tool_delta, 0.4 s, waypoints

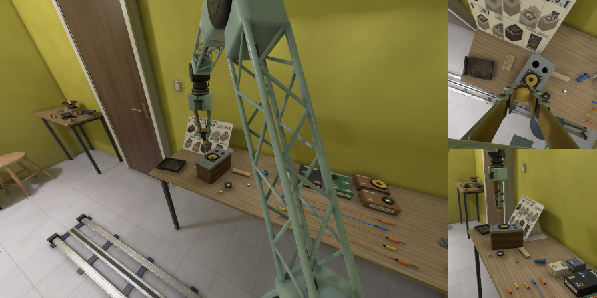R -121 413 810, 0 100 0, 98 0 -21, 30. Base. Head -24 32. Camera 722, 0 54 84, 100 0 0

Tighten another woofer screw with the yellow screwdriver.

R499502504500500560492 B500500500
